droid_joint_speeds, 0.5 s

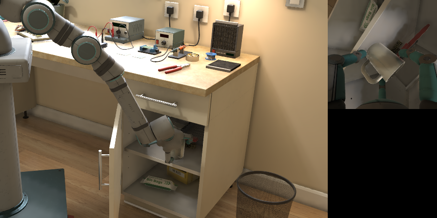R joints 2 110 3 39 -87 -41 39, 746 158 409, 40 64 -65, 35 55 76, 105, tips 0 -61 178, 54 30 178, -56 31 179. Camera 233 -1440 1267, 25 89 -37, 97 -25 5

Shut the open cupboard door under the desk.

[0.08, -0.41, 0.26, 0.33, 0.23, -0.11, -0.34, 0.43, 0.000, 0.000, 0.000, 0.000, 0.002, 0.000, 0.000, 0.000, 0.000]
